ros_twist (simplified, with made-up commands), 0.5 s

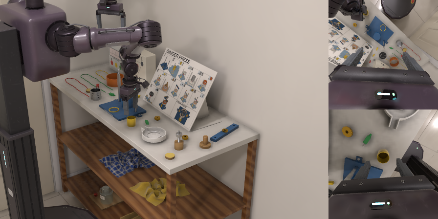R 392 -164 85, 0 0 -100, -92 -39 0, 72. L 432 23 420, 0 0 -100, -49 87 0, 110. Base. Camera -760 -1754 1040, 58 68 -44, 76 -65 0

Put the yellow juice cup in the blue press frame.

right_twist: {linear: {x: 0.000, y: 0.001, z: -0.006}, angular: {x: 0.00, y: 0.00, z: 0.04}}
right_gripper: {position: 0.058}
left_twist: {linear: {x: -0.039, y: 0.119, z: -0.152}, angular: {x: -0.01, y: 0.01, z: 1.59}}
left_gripper: {position: 0.110}
cmd_vel: {linear: {x: 0.000, y: 0.000}, angular: {z: 0.000}}
